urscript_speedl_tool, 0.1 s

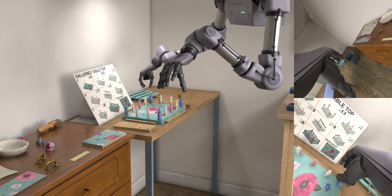R -6 456 2271, 1 100 -1, -92 2 40, 28, tips 15 26 125, 22 69 126, 5 68 125, -11 40 66, -27 37 59. L 94 288 1394, -4 93 -35, 77 26 58, 96, tips 15 12 123, 26 -105 124, 5 -106 125, -16 -106 122, -40 -102 103. Base. Camera 604, 0 23 97, 100 1 0

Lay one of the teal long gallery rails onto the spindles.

speedl(in_tool([0.000, 0.000, 0.000, 0.00, 0.00, 0.00]), a=5) # right
rq_move(181) # right
set_thumb([0.000, 0.000, 0.000]) # right
set_index([0.000, 0.000, 0.000]) # right
set_middle([0.000, 0.000, 0.000]) # right
set_ring([0.000, 0.000, 0.000]) # right
set_little([0.000, 0.000, 0.000]) # right
speedl(in_tool([0.000, 0.000, 0.000, 0.00, 0.00, 0.00]), a=5) # left
rq_move(0) # left
set_thumb([0.000, 0.000, 0.000]) # left
set_index([0.000, 0.000, 0.000]) # left
set_middle([0.000, 0.000, 0.000]) # left
set_ring([0.000, 0.000, 0.000]) # left
set_little([0.000, 0.000, 0.000]) # left
set_base([0.043, -0.276, 0.00])
